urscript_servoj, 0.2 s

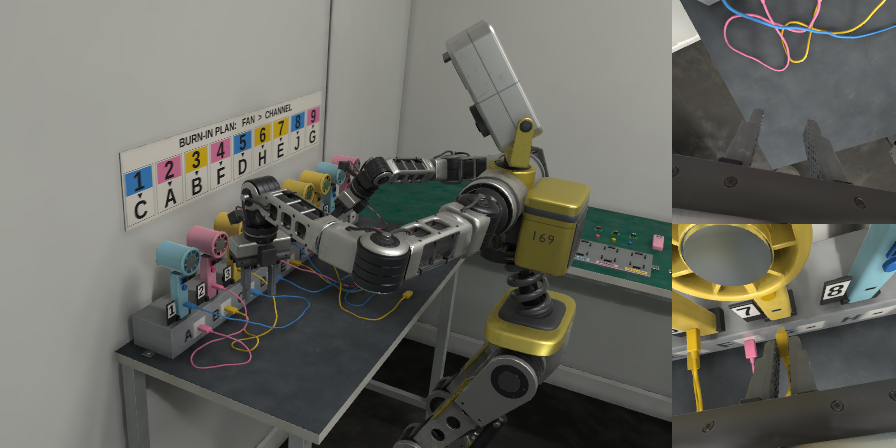R joints 67 35 -73 106 39 -82 66, 540 -114 119, 61 2 -79, 3 -100 0, 11. L joints 100 81 -93 98 92 -96 -15, 396 450 182, 1 0 -100, -53 -85 -1, 42. Torso joints 390. Base. Camera -254 1376 808, 43 -82 -39, -87 -49 6
servoj([1.1710, 0.6057, -1.2768, 1.8571, 0.6797, -1.4330, 1.1462]) # right
rq_move(229) # right
servoj([1.7486, 1.4175, -1.6190, 1.7090, 1.6120, -1.6837, -0.2674]) # left
rq_move(157) # left
set_torso([0.390])
set_base([0.000, 0.000, 0.0000])

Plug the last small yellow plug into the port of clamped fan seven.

servoj([1.1706, 0.6046, -1.2770, 1.8557, 0.6774, -1.4305, 1.1444]) # right
rq_move(254) # right
